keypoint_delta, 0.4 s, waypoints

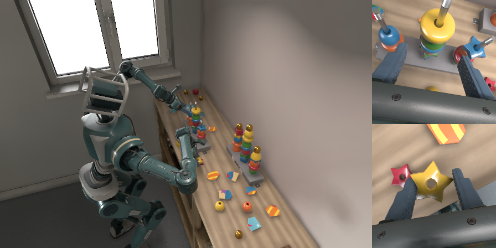R 36 1064 1000, 35 94 -1, -2 0 -100, 51. L -25 924 1293, 66 72 21, 30 0 -95, 72. Base. Camera 1166, -2 63 78, 100 3 0

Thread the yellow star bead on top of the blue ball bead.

R500458500499500490500500509 L500458500500499500500499500 B500500500
